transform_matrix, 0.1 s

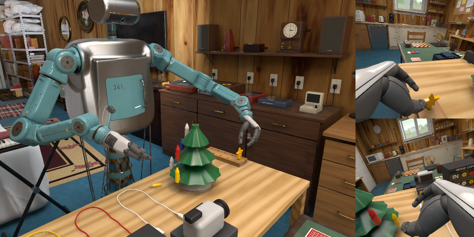R 478 -185 981, 30 76 -57, 93 -37 0, 25, tips 15 19 124, 15 75 126, 6 44 74. L 583 290 906, 1 -71 -70, -100 -2 0, 12, tips 15 -27 124, 16 -66 125, 7 -43 74. Base. Camera 1116 -676 1345, -67 68 -29, 72 70 -2
right matrix: 0.209 0.930 0.303 0.478 0.530 -0.369 0.764 -0.185 0.822 0.001 -0.570 0.981; gripper: 0.025; thumb: 0.015 0.019 0.124; index: 0.015 0.075 0.126; middle: 0.006 0.044 0.074
left matrix: 0.016 -1.000 0.012 0.583 -0.704 -0.020 -0.710 0.290 0.710 0.003 -0.704 0.906; gripper: 0.012; thumb: 0.015 -0.027 0.124; index: 0.016 -0.066 0.125; middle: 0.007 -0.043 0.074
base: 0.000 0.000 0.000

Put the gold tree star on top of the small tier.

right matrix: 0.209 0.930 0.302 0.478 0.532 -0.367 0.763 -0.185 0.821 0.001 -0.571 0.981; gripper: 0.024; index: 0.015 0.074 0.126
left matrix: 0.017 -1.000 0.014 0.583 -0.706 -0.022 -0.708 0.283 0.708 0.002 -0.706 0.899; thumb: 0.015 -0.028 0.124; index: 0.016 -0.065 0.125
